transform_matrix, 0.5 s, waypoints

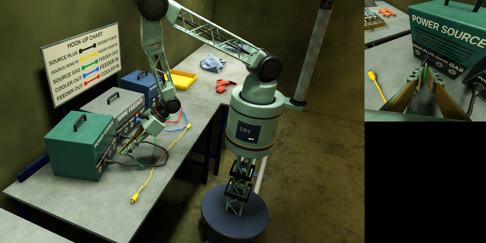R 514 -540 109, 50 -50 -71, -72 -69 -3, 16. Base. Camera 1449 153 1006, -78 -32 -53, -41 91 4
matrix: 0.473 -0.724 0.502 0.514 -0.528 -0.689 -0.496 -0.540 0.705 -0.030 -0.708 0.109; gripper: 0.016
base: 0.000 0.000 0.000

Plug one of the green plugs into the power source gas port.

matrix: 0.202 -0.958 0.203 0.449 -0.681 -0.287 -0.674 -0.571 0.704 -0.002 -0.710 0.097; gripper: 0.000
